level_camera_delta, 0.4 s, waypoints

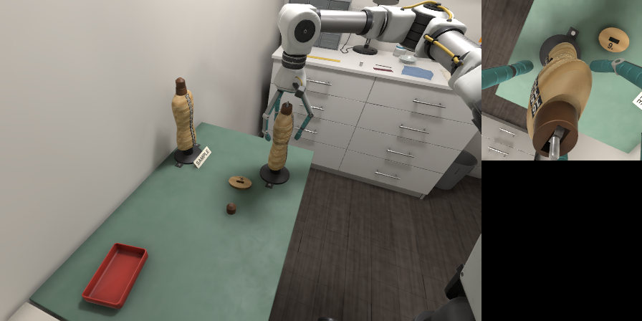R 143 431 642, 0 100 0, -93 0 37, 85, tips 0 -49 200, 42 24 200, -43 25 200. Base. Camera 604, 3 65 76, 100 -5 0

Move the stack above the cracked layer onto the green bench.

R500500501500500500486t500508500i494496500m507496500 B500500500
